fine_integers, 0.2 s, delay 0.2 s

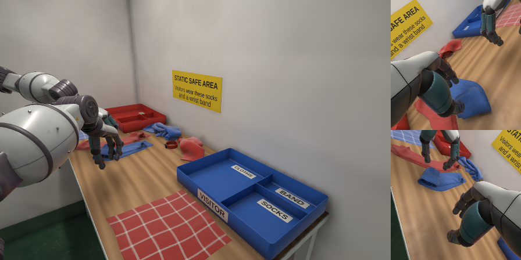R 513 -136 92, 0 0 -100, 75 66 0, 44, tips 21 26 153, 30 90 155, 6 90 154. L 551 91 95, 12 -8 -99, -85 51 -14, 47, tips 21 -24 153, 30 -92 154, 6 -92 154. Base. Camera 382 -884 477, 54 76 -36, 82 -57 1
51322,-13606,9192,-12927,-28631,-26,4411,2143,2569,15328,2979,9012,15476,591,9029,15431,55051,9092,9514,-15083,26772,-1900,4702,2099,-2448,15316,2969,-9186,15434,613,-9194,15408,0,0,0

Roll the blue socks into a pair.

51260,-13598,9063,-12921,-28619,6,4424,2154,2526,15335,3008,9036,15432,594,9033,15428,54284,9539,9618,-14312,26339,-3473,4721,2112,-2425,15318,2965,-9159,15431,616,-9196,15403,-15,-13,1
